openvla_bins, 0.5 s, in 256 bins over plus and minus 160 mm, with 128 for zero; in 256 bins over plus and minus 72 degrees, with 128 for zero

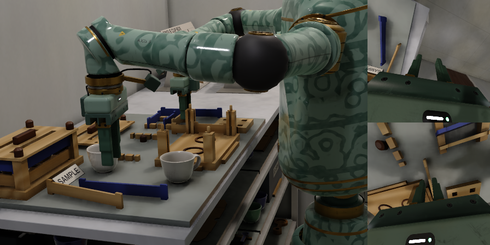R 6 -25 1716, 5 97 25, 37 -26 89, 18. L -135 61 1039, 5 96 26, -18 26 -95, 36. Base. Camera 500, -5 -96 -26

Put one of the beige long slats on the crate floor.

129 152 135 128 128 129 41 128 128 128 128 128 128 83 128 128 128
